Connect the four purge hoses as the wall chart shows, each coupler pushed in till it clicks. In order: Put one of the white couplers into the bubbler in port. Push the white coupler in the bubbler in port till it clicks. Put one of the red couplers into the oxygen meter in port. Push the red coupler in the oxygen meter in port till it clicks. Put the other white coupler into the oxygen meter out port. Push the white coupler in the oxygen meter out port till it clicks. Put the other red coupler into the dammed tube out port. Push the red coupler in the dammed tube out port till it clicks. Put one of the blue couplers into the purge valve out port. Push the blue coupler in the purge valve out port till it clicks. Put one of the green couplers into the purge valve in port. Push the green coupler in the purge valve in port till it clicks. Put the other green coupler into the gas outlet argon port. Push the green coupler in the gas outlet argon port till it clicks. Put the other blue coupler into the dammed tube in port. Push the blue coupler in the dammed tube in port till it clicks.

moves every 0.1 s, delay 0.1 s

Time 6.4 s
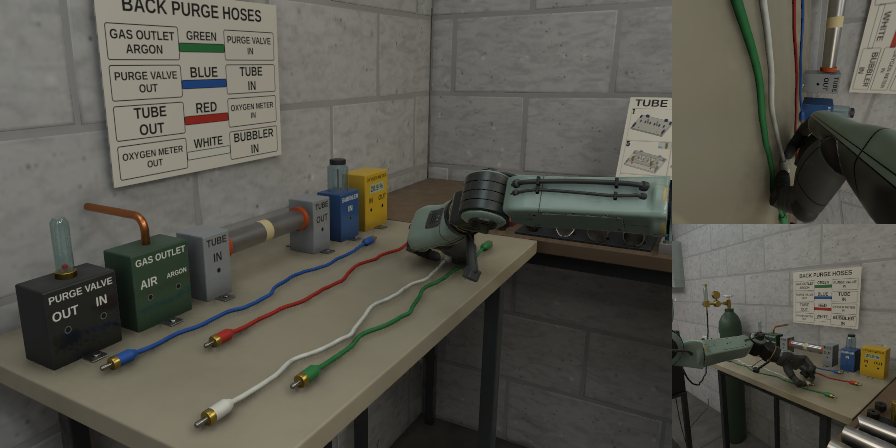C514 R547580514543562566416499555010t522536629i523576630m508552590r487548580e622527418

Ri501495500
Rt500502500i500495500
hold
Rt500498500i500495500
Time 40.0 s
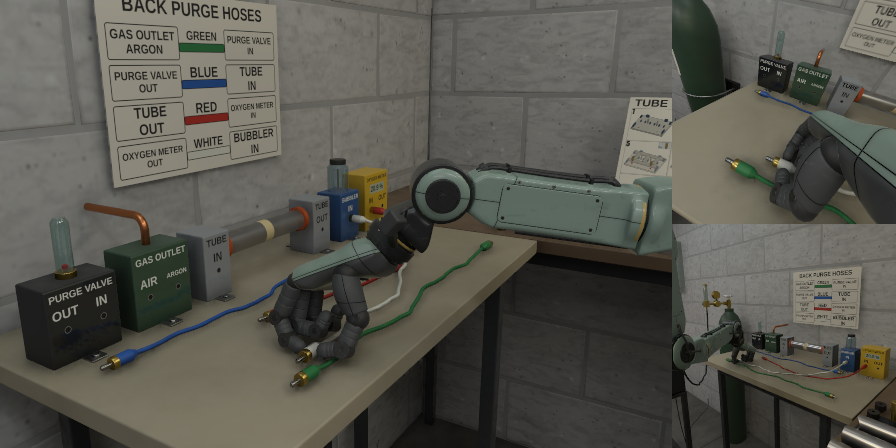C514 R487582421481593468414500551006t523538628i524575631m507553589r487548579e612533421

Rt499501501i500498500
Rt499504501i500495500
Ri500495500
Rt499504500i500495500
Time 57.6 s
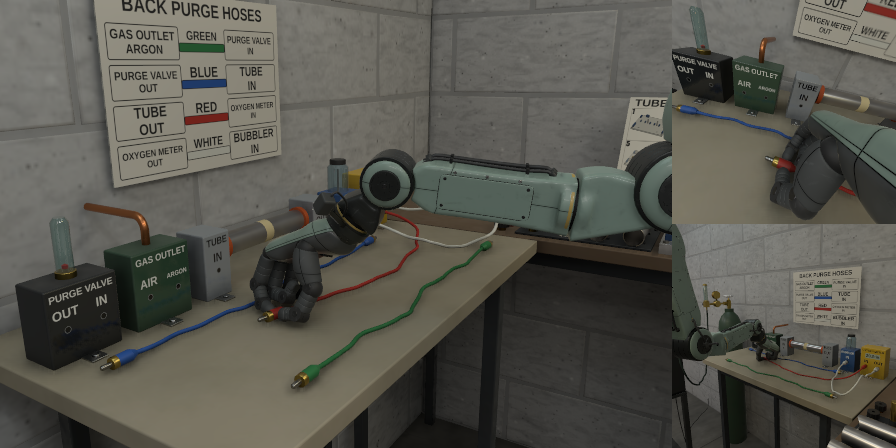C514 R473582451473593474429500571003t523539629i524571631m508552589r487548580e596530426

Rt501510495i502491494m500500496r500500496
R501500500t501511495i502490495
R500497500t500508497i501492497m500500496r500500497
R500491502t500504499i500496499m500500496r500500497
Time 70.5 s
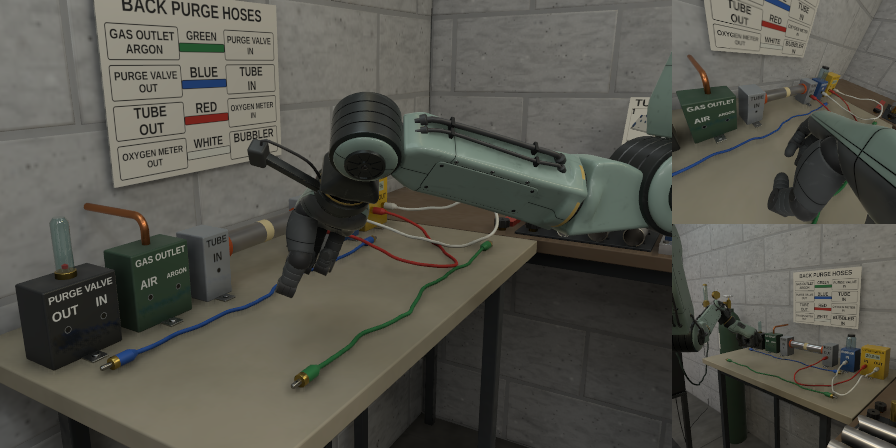C514 R478562431463593502504499600016t522532629i523581630m508552590r487548580e586527414

R488500447499490500500
R488499447499490500500
R489499448499491500500
R488499449499491500500
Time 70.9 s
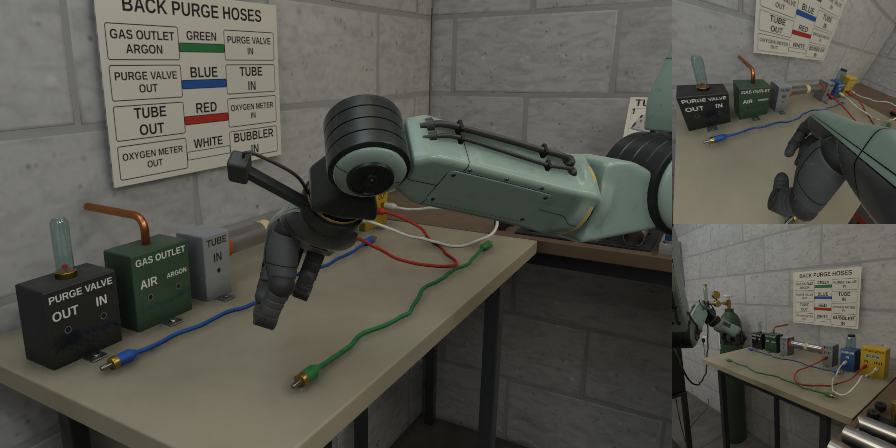C514 R473562407463593497490499599016t522532629i523581630m508552590r487548580e582525407

R489499450499491500500
R490499454499492500500
R492499466499494500500
R495499478499496500500
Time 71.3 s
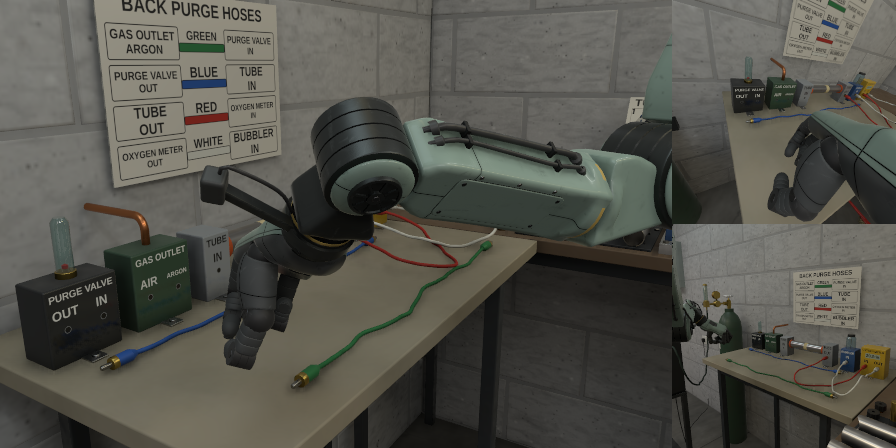C514 R468562385464593492478499597016t522532629i523581630m508552590r487548580e576521399

R498499490
hold
hold
hold
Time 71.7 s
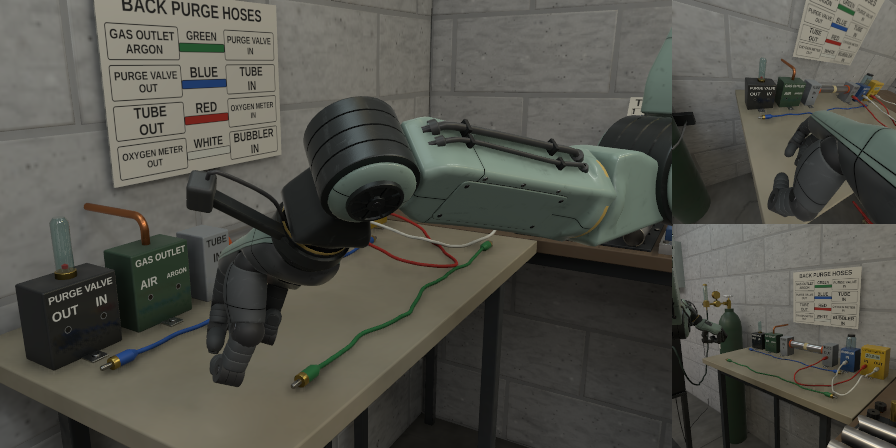C514 R467562379464593490474500597016t522532629i523581630m508552590r487548580e575520397

R500500500
B507500500
B518500500
B530500500
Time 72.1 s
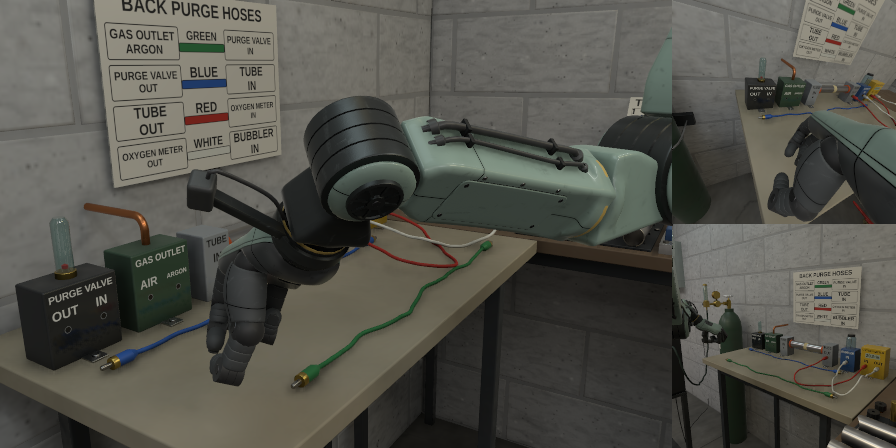C514 R466561380464593490474500597016t522532629i523581630m508552590r487548580e572520399

B540500500
B548500500
B553500500
B555500500
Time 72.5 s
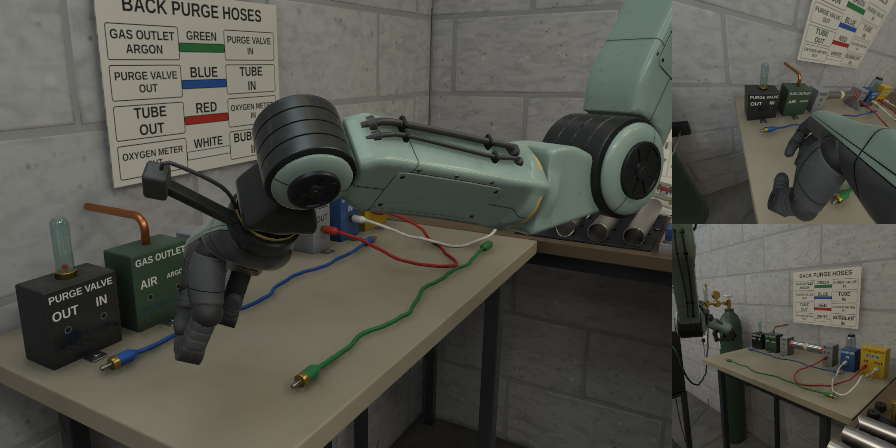C514 R454562391464593490474500597016t522532629i523581630m508552590r487548580e562520409

B553500500
B548500500
B540500500
B529500500
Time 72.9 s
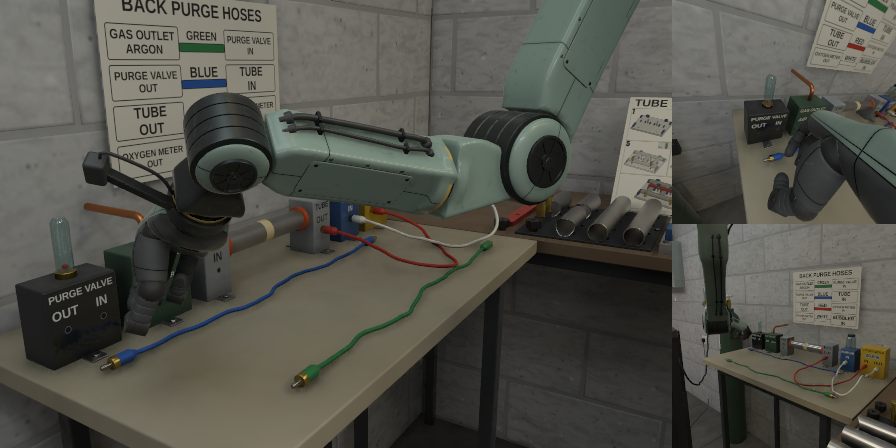C514 R437562407464593490474501597016t522532629i523581630m508552590r487548580e545520424

B517500500
hold
hold
hold
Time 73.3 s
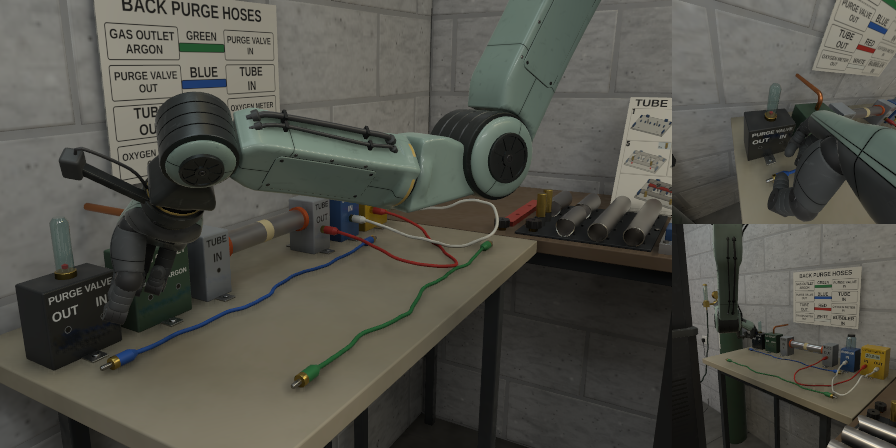C514 R431562413464593490474501597016t522532629i523581630m508552590r487548580e539520430

hold
hold
hold
hold
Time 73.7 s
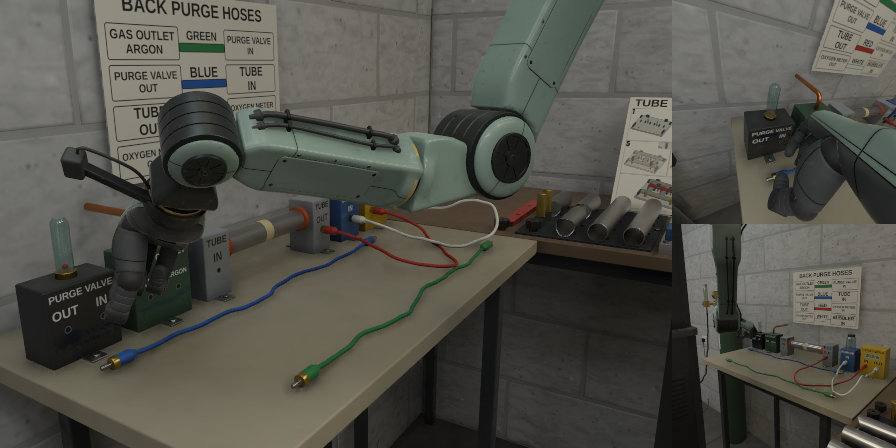C514 R431562413464593490474500597016t522532629i523581630m508552590r487548580e539520430

hold
R500501500
R500507500e500507500
R500514500e500514500
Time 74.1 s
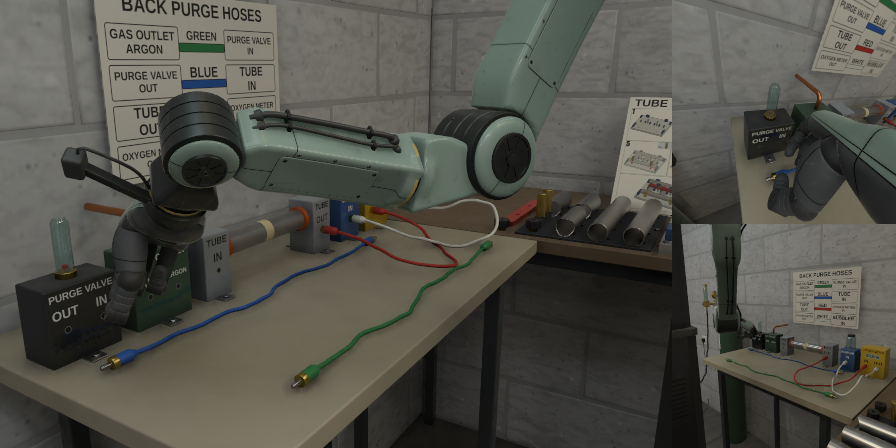C514 R431562413464593490474500597016t522532629i523581630m508552590r487548580e539521430

R500516500e500517500
R500511500e500513500
hold
hold
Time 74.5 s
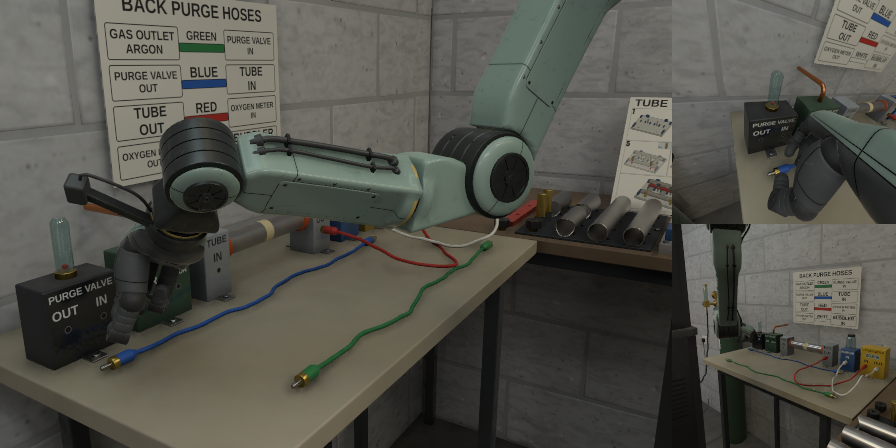C514 R431568412464593490474500597016t522532629i523581630m508552590r487548580e539526430

hold
hold
R499506504
R499513508500499500500t500503499i500496500
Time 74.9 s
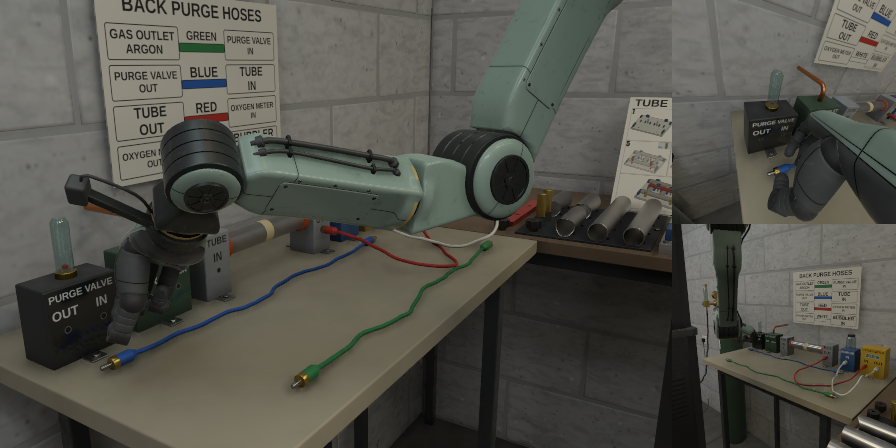C514 R431568413464593490474500597016t522532629i523581630m508552590r487548580e539526430

R499519512t500501499i500498499
R499522513500499500500t501508497i501492497m500500497r500500497
R499521509t500501500i500498500m501500500r499500500
R500518504m500500501r500500501
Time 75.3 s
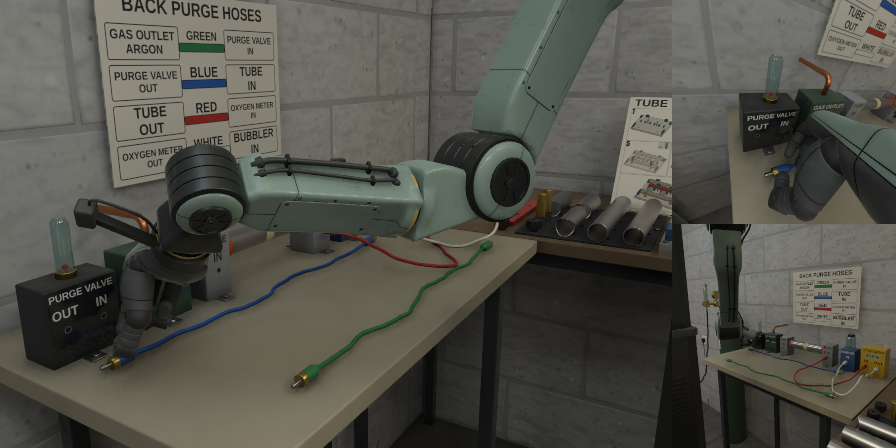C514 R431577418464593490473500596009t522536627i524576629m508552588r487548578e541527433

R504512499t501505499i501494499m500500499r500500499
R508507496t500500501i500500501m500500501r500500501
R510501494t500501500i500498500m500500499r500500499
R510497493500499500500t499500500m500500496r500500496
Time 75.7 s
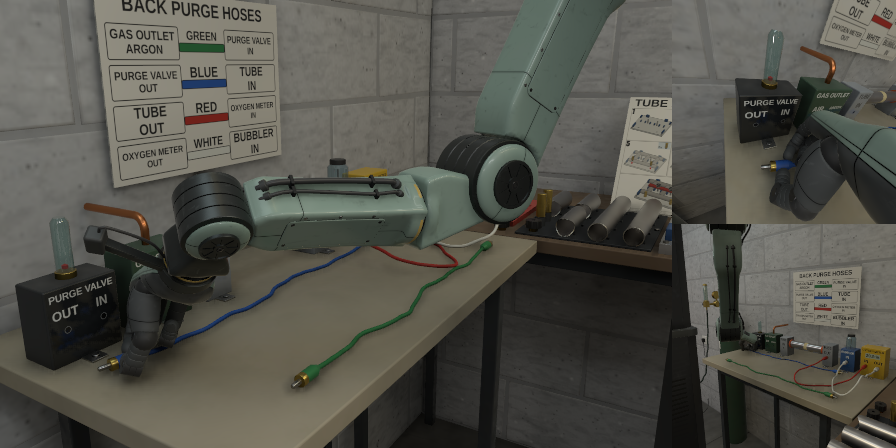C514 R432581417464593490473500596005t523538627i524573629m508552588r486548578e542528433

R506490496t500502499m500500496r500500496
R502486499500497500500t500501500m500500496r500500496
R501486502500492500500t500498501i499503501m500500503r500500504
R503489504500486500500m500499504
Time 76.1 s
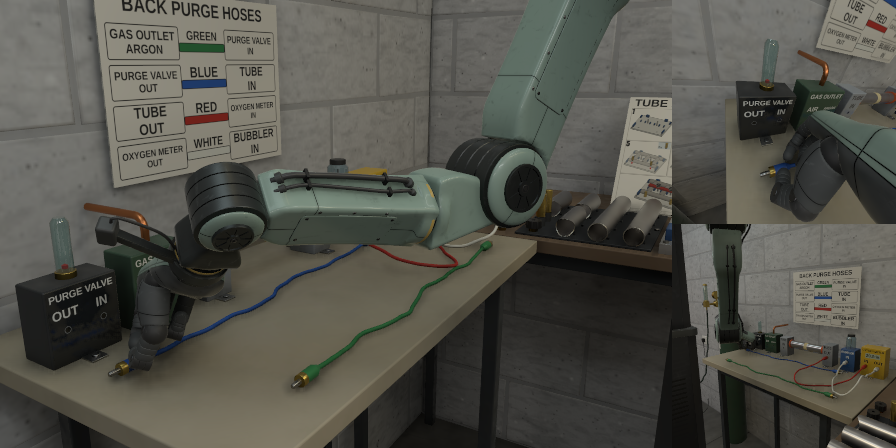C514 R435577415464593488469500595005t522538628i524574630m508552584r486548575e546530434

R505491504500483500500
R507494503500482500500i500501500m500501502
R506496503500481500500
R506498503500481501500
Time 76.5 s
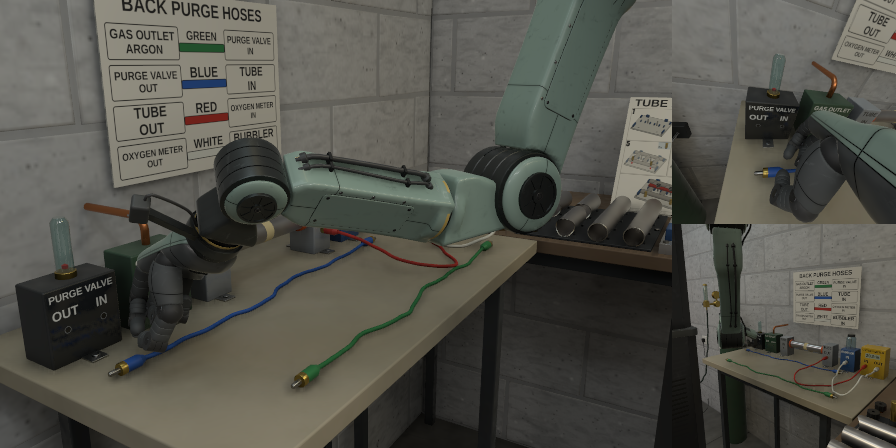C514 R437573416469593480445500584009t522536628i523577631m508552589r486548579e554534441

R504499504500481501500
R503500505500481500500
R501499508499481500500
R498499510499482500500
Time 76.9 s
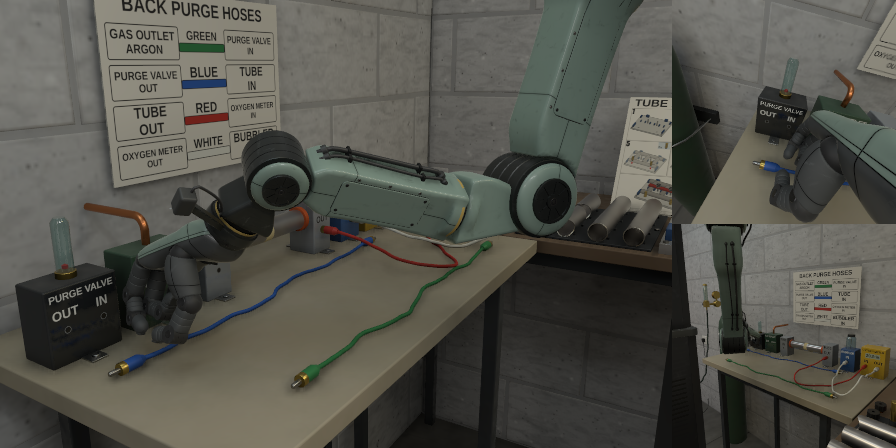C514 R439573418475593473426500567009t522536628i523577631m508553589r486548579e559536445

R496499510500485500500
R496499508500489501500
R498499505
R500500502500499500500
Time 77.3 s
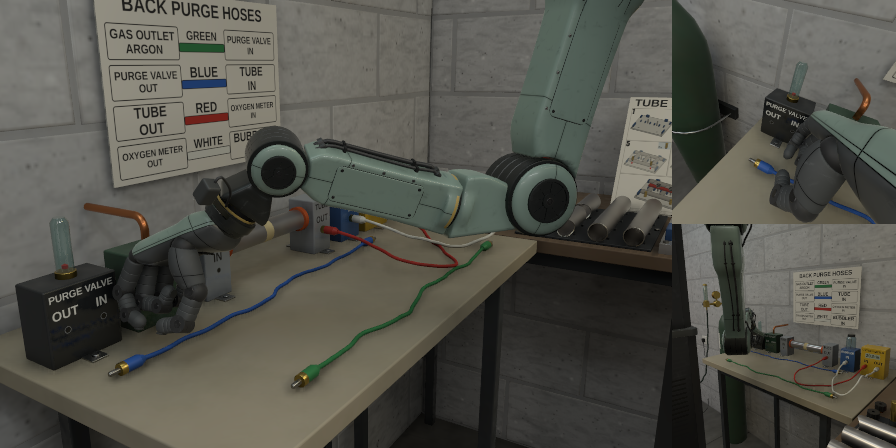C514 R438573422482593467412500547010t522536628i523577631m508553589r486548579e560536448

hold
hold
R497503495500502500500
R494507490499504500500
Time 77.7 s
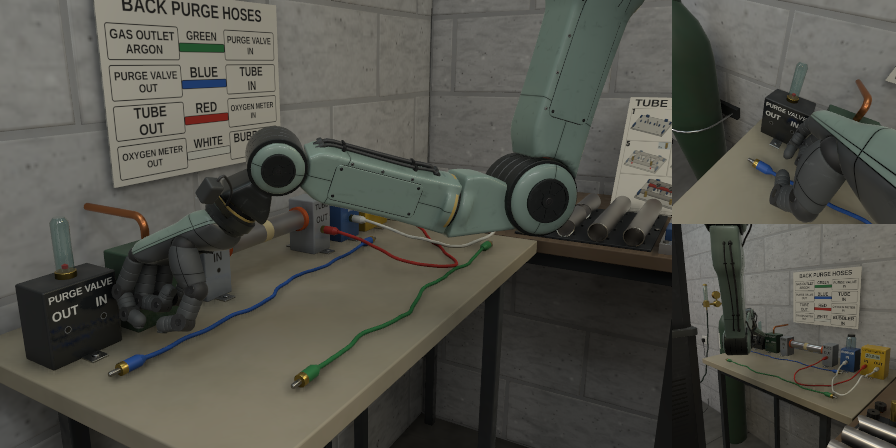C514 R438572422482593467412500547010t522536629i523577631m508553589r486548579e560536448

R491511485499506500500
R490515483500507500500
R493516488500505500500
R497515495500502500500
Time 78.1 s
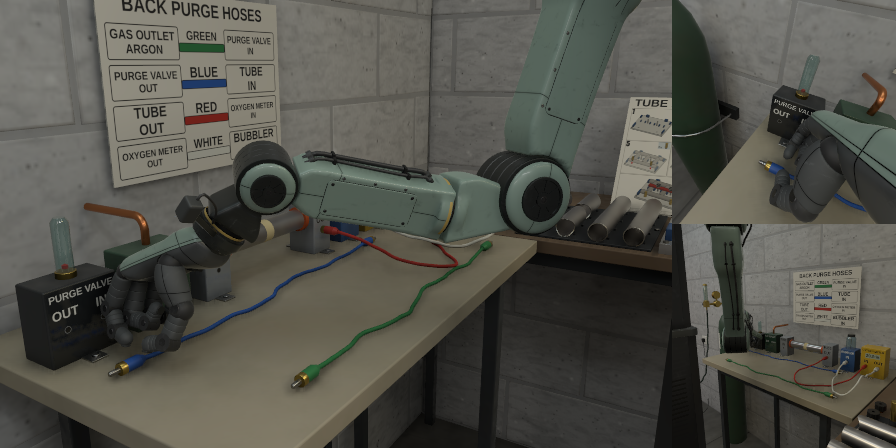C514 R434577416480593468416500554010t522536628i523577631m508553589r486548579e556535445

R499510500
R500506501
hold
hold
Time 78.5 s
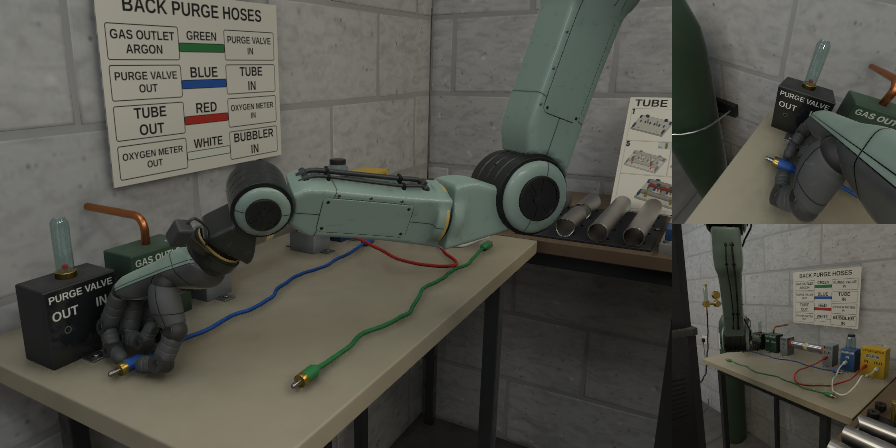C514 R433582415479593468417500556009t522536628i523577631m508553589r486548579e555535445

Rt500501500i500498500
Rt500504500i501495500
hold
Ri501495500
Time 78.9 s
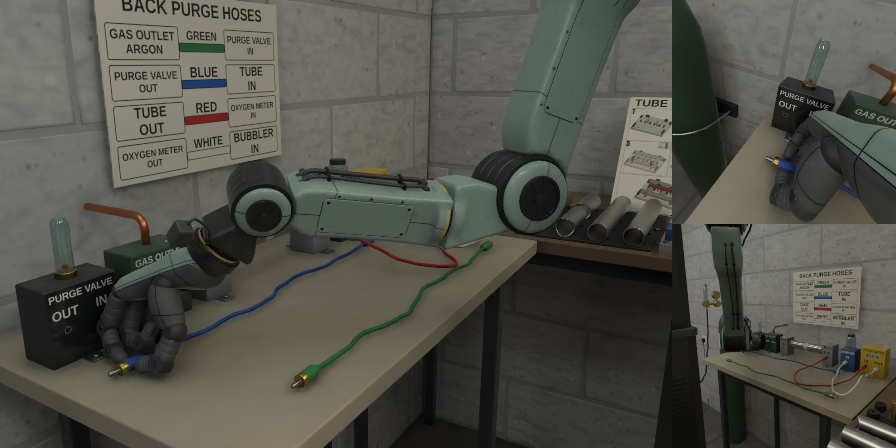C514 R433582415479593468417500556007t523538628i524575630m508553589r486548579e555535445

Ri500495500
Rt500498500i500499499
Rt500503498i500495497m500500497r500500498
Rt501509496i502491495m500500496r500500496
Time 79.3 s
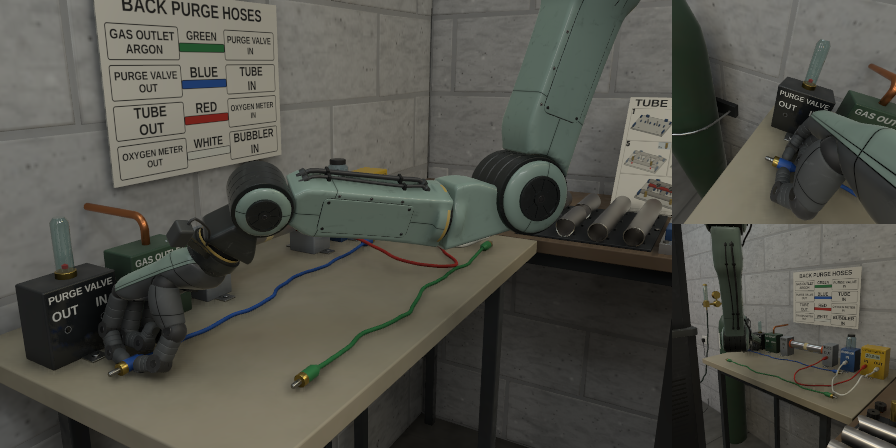C514 R433582415479593468417500556003t523539628i524571631m508553589r486548579e555535445

Rt501511495i502490495
R500498500t500509497i501492497m500500496r500500496
R500496500500501500500t500504499i500496499m500500496r500500497
R500492500500502500500m500500496r500500497
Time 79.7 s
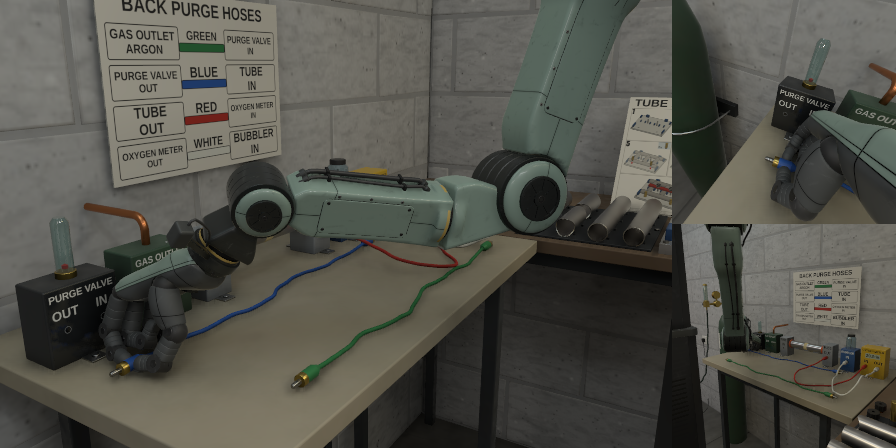C514 R434582415479593469417500556001t522541627i525569629m508553585r486548575e555535445

R500489499499504500500m500500496r500501497
R500490498498509499500m500500496r500501497
R499492497497514498500
R499494497497516498500t501505498i501495497m500500497r500501497
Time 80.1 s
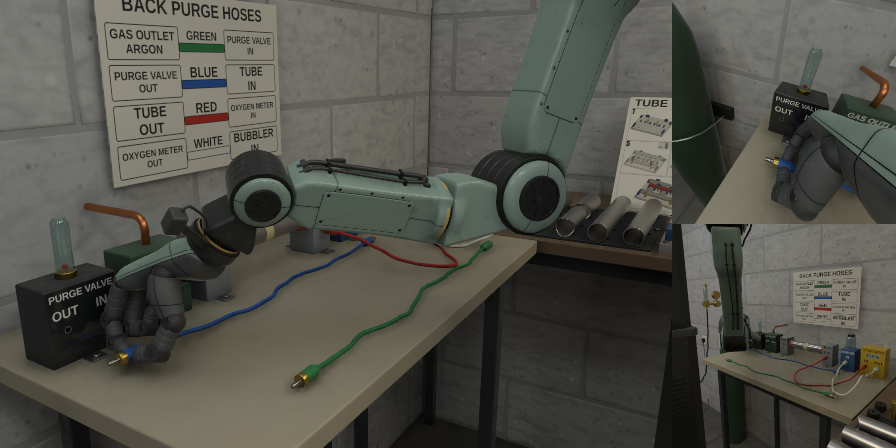C514 R434578415477592469422502562002t522540628i524570630m508553579r486549571e554534444

R500496497497517498500t501507498i501493497m500501497
R500496496496517497500t501508497i501492496r500501498
R500495496496517497500t502509496i502491496r500502499
R501497496496517497500t502511495i502490495
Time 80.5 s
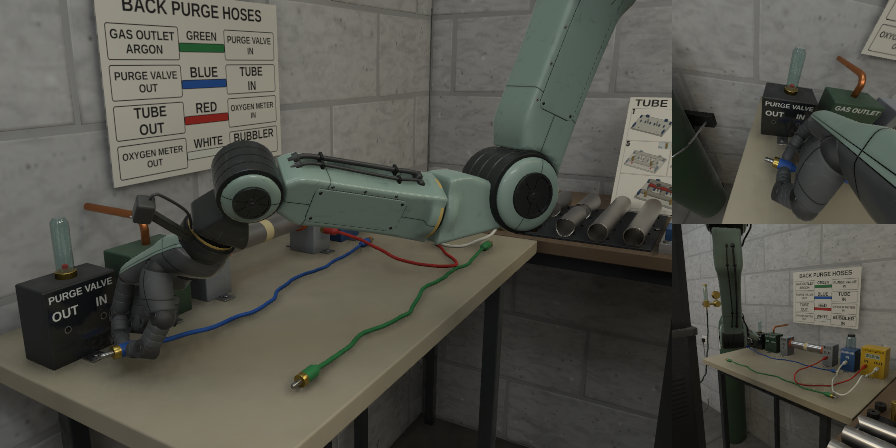C514 R433576413472591470440508580002t522540628i524570630m508554576r486550568e550533440

R500497496496518498500t502512495i502489494
R500497496496518498500
R500497496496517497500t502513495i502488494
R500497496496517497500
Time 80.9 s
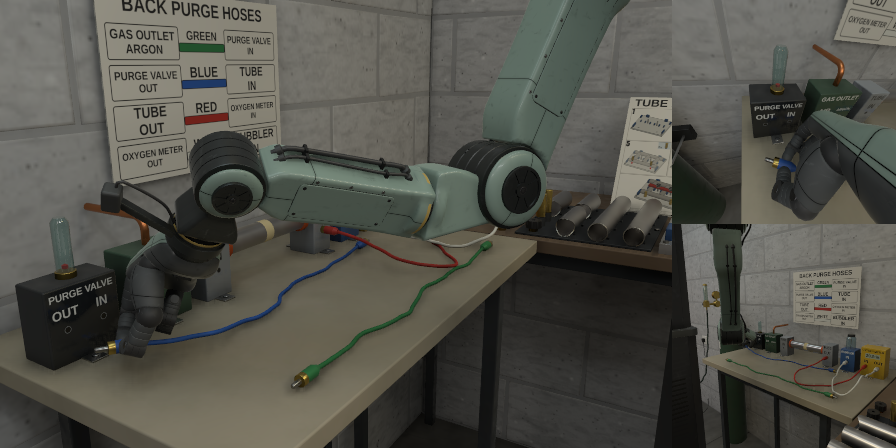C514 R433575411467590472467516593001t522541628i524569630m508554576r486552568e543529435

R500497496496517498500
R500498496496517498500
R500498497496517497500
R499497497496517498500
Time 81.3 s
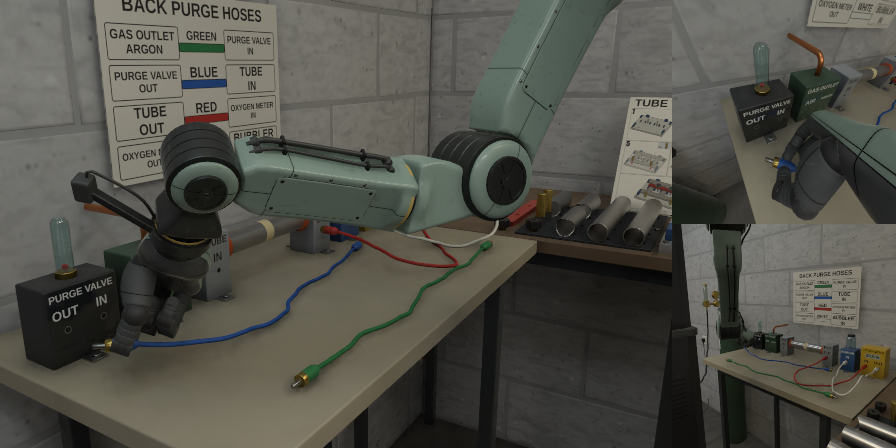C514 R433574410463589475490522597001t522541628i524569630m508554575r486552568e539526432

R498497497496518498500
R499498497497518498500t502511495i502489494
R498498497497517498500i502488494
R497498498497517499500i502489494
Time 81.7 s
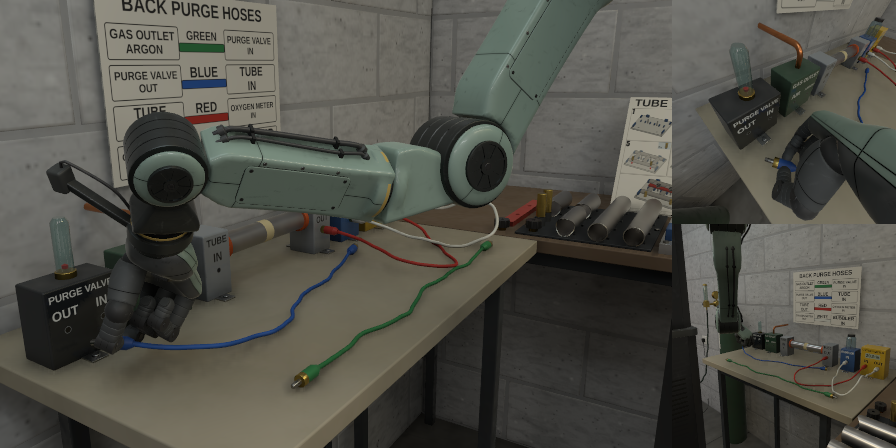C514 R432573409459589481517528595001t522541628i524569630m508554575r486552568e531521428

R496497499497518499500t502509496i502490495
R497497499497518499500t502508497i502491496
R495497499497517499500t502509496i502490495
R492499502497515500500t502505498i501494497r500500499
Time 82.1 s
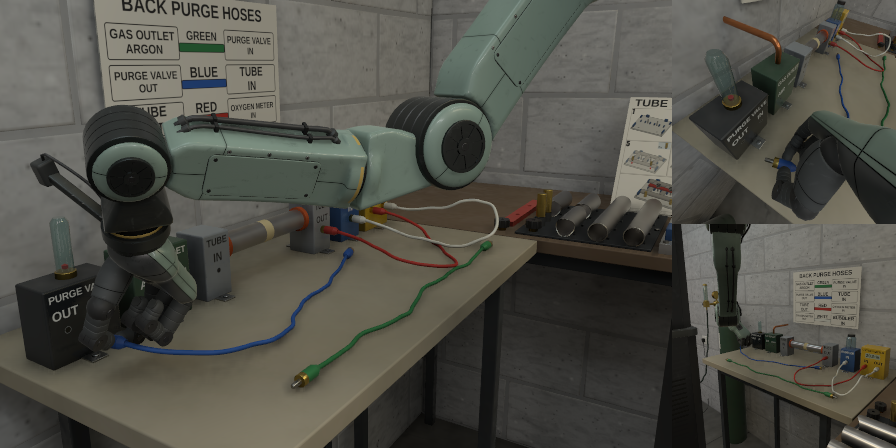C514 R431572408456589488541532585001t522541628i524570631m508554575r486552568e524515424

R489501505498512500500t502506498i501493497
R487502507499507500500t502505498i501494497
R487502508t502506497i501493497
R490502507t502508496i501492496r500500501
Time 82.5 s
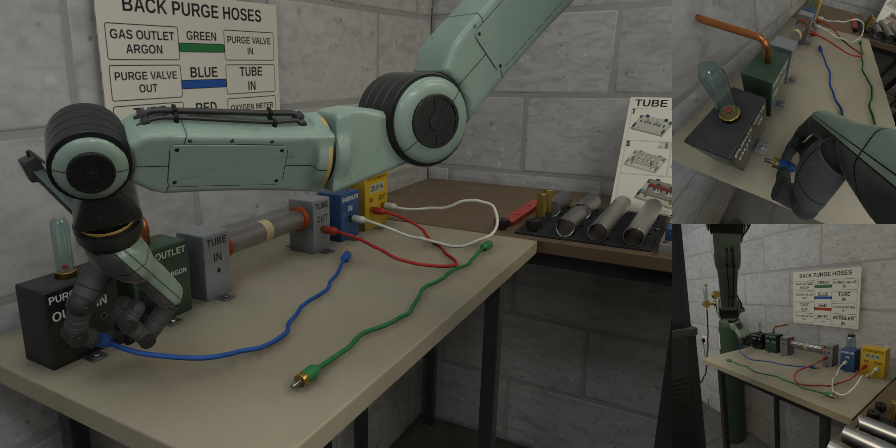C514 R425572411454589494556534575002t522541628i525570631m508554575r486552567e515507423

R494501504t502506497i501494497
R498499502500500500500t501506498
hold
hold
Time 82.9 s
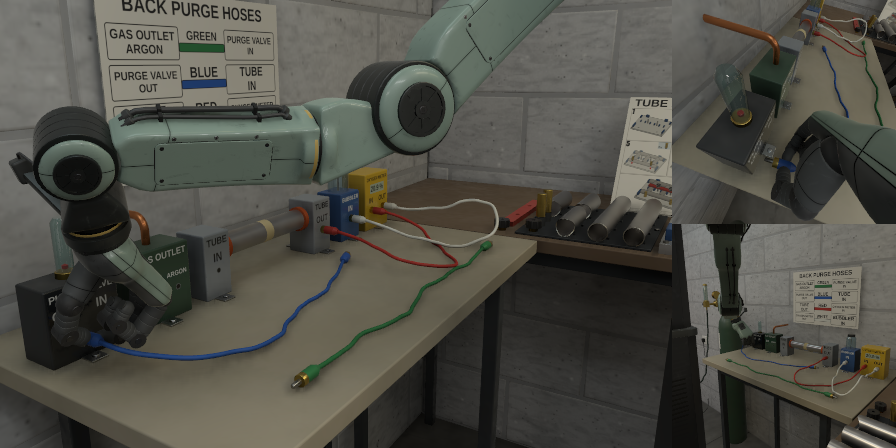C514 R423573412454589494556534575002t522541628i524570631m508554575r486552568e514506423

hold
R497500501499502499500
R495500502499504498500
R494499504499504498500t502507497i501493497
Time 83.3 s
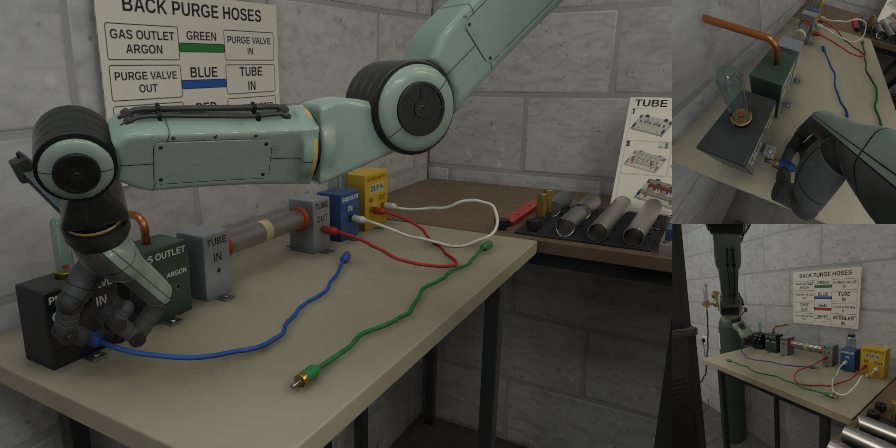C514 R423573413455589494557534574002t522541628i524570631m508554575r486552568e513505423

R494500504499502498500t502506497i501494497
R496500504
R497499503t502506498
Ri501493497
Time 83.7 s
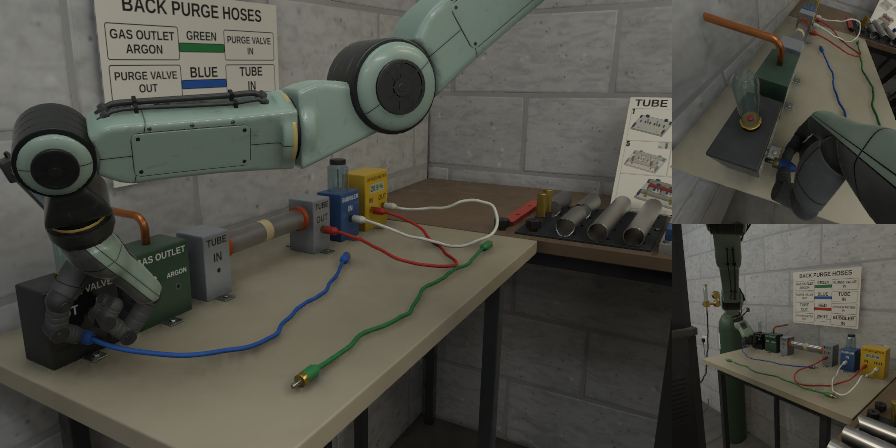C514 R420573414457590495561534572002t522541628i524570631m508554575r486552568e508500423

Rt502508497i501492496
R498500501t503509496i502491495
Rt503511496i502490495
Rt503512495i502488494
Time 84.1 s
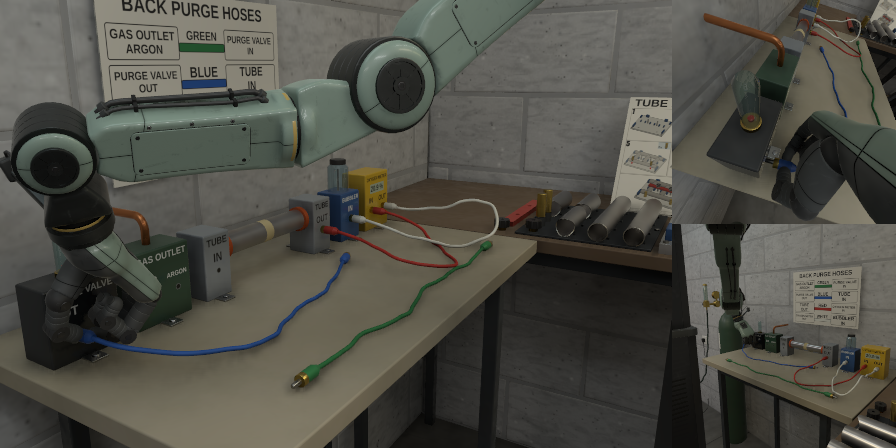C514 R420573414457590495561534572002t522541628i524569631m508554575r486552568e508499423

R501500500500501500500t503513494i502487493
R503501498500502499500
R502502499500502499500t503511495i502489494
R499502501t502507498i501493497r500500499
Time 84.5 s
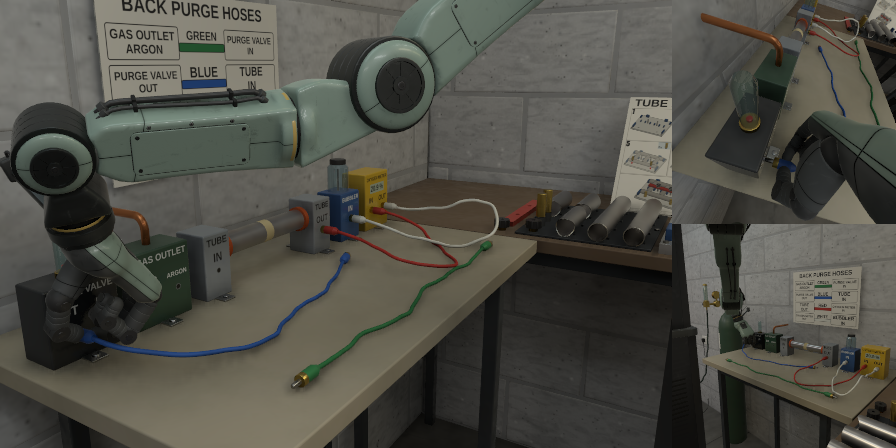C514 R421573414457590496562533571001t522541628i524569631m508554575r486552568e508499423

R497501503t502505498i501494497
R497499503
Rt502507497i501493496
Rt503508497i502491496r500500501
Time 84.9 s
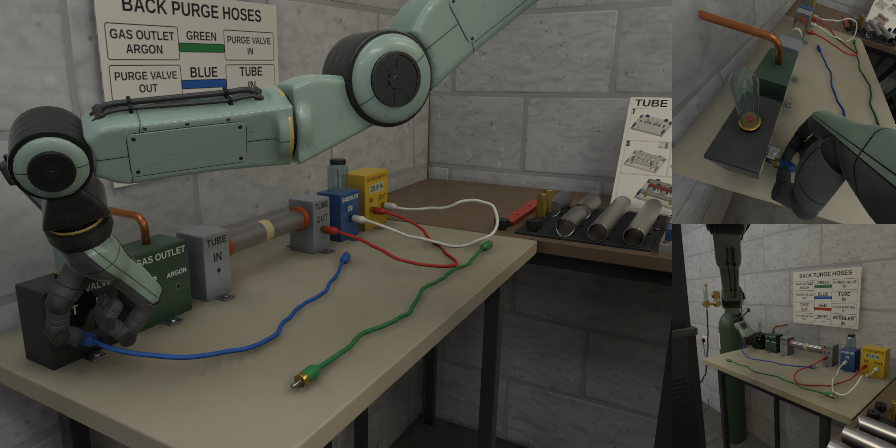C514 R420573414457590496563533571002t522541628i524570631m508554575r486552567e507498423

Rt503510496i502490495
Rt503511495i502489494
Rt503513494i502487493
R500500500
